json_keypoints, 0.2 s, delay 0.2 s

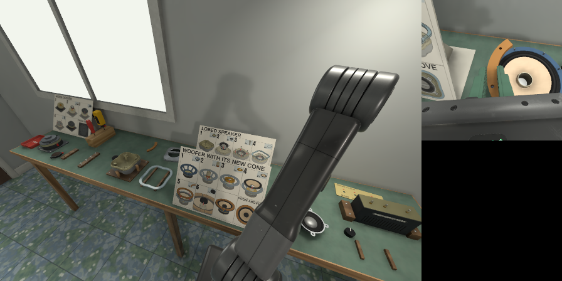R 581 -145 155, 74 18 -65, 26 -97 3, 16. Base. Camera -86 28 758, 76 27 -59, 34 -94 0
{"arm": {"points": [491.9, -166.2, 232.5, 576.3, -127.2, 154.6, 585.6, -162.1, 155.6]}, "base": [0.0, 0.0, 0.000]}

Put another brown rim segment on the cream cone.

{"arm": {"points": [505.5, -161.6, 189.1, 590.9, -125.8, 111.3, 598.4, -154.2, 112.1]}}
